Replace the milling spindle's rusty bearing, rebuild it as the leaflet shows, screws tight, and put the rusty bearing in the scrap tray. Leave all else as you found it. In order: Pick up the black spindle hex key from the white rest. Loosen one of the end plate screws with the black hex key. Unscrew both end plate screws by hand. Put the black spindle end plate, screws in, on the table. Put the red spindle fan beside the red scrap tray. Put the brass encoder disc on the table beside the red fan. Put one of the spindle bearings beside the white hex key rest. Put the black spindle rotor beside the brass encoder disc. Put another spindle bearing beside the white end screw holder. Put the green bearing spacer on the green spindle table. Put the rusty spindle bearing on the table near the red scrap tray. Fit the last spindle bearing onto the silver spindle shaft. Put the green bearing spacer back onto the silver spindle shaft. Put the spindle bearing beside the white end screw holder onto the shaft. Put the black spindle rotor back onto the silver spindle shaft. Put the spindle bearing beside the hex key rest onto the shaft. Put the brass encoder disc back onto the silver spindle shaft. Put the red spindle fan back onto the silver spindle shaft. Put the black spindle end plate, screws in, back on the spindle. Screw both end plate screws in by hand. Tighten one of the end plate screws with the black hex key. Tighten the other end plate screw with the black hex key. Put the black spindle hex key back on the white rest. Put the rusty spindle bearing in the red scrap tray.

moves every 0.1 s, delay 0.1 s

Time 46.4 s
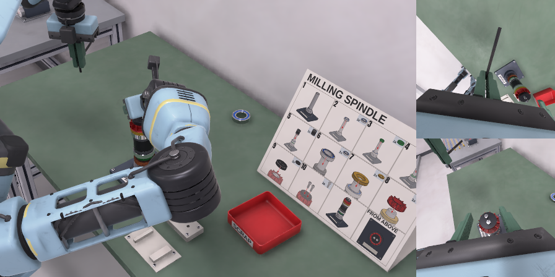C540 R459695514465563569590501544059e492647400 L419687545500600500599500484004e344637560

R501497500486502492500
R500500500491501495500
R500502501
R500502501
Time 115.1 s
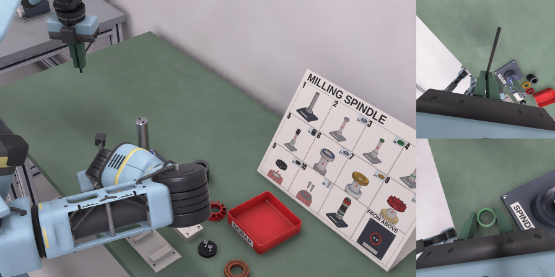C540 R430749503473576559591500542041e489672418 L420687544500600500599500484004e344637559

hold
R500478500e501478500
R500455500e501458498
R504447501e498449497
R508449503
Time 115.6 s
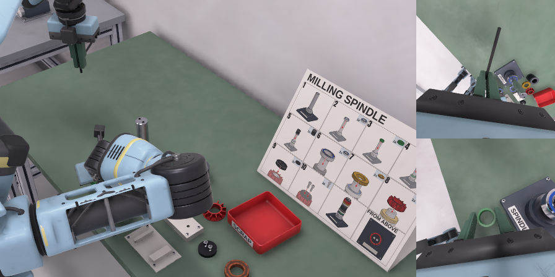C540 R430739503473576559591500542041e490663418 L420687544500600500599500484004e344637559

R514451505
R519450508
R521452508
R521453509e497478486
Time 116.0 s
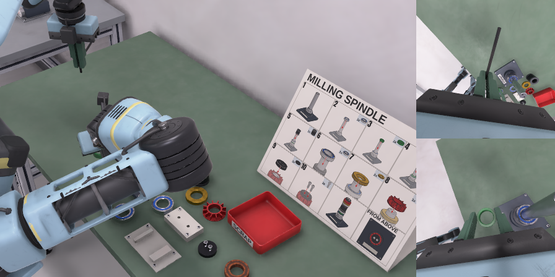C540 R435717506473577558591500542040e488643413 L420687544500600500599500484004e344637559

R525460510
R530469512
R538485514
R542496516
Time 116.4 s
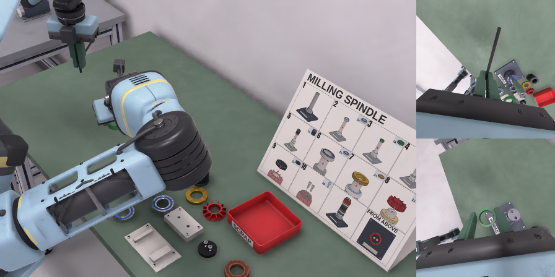C540 R446700510473577558591500542040e488638408 L419687544500600500599500484004e344637559

R530503511
R513504505
R503503502
R500502500
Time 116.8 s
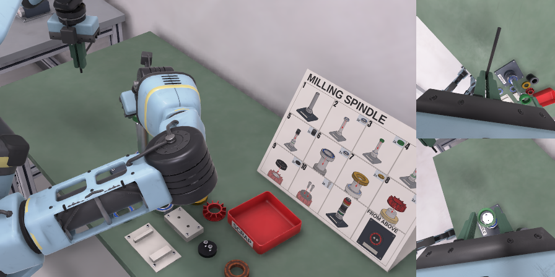C540 R459700515473577558591500542040e490645408 L420687544500600500599500484004e344637559

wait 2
R500500500
hold
R500501500
R500505500
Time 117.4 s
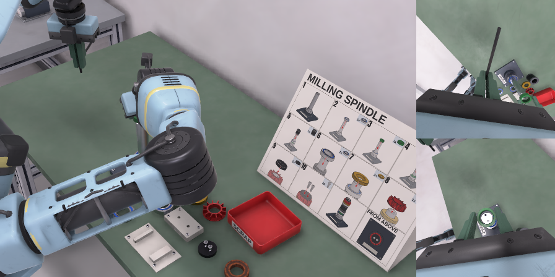C540 R459701515473577558591500542040e490645408 L420687544500600500599500484004e344637559

R499511500
R499517500
R500523500
R500528500e501508503
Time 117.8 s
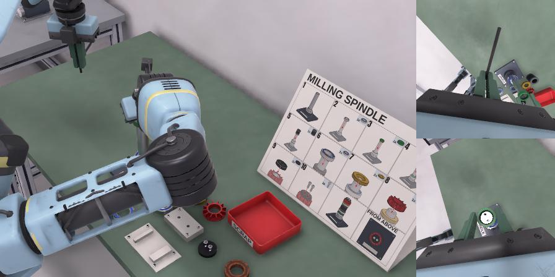C540 R459705515473577558591500542040e491647408 L420687544500600500599500484004e344637559

R500531500
R500532500
R501532500
R501531500
